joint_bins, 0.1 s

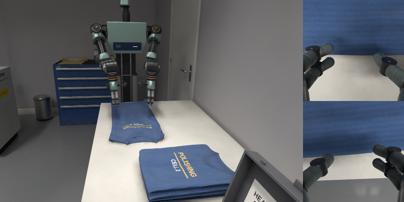R joints 36 -13 66 -6 -101 8, 594 -114 110, 0 8 -100, 100 -2 0, 58, tips 0 -38 145, 12 36 146, -12 37 146. L joints 38 -14 63 -6 -100 6, 599 103 111, -1 -8 -100, -100 2 0, 58, tips 0 38 145, 12 -37 146, -12 -37 146. Torso joints 796. Base. Camera 1959 -133 559, -94 17 -31, 18 98 2

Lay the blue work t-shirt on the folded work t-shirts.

128 128 129 128 127 128 117 128 128 128 128 128 128 128 128 128 128 128 129 128 127 128 118 128 128 128 128 128 128 128 128 128 120 128 128 128
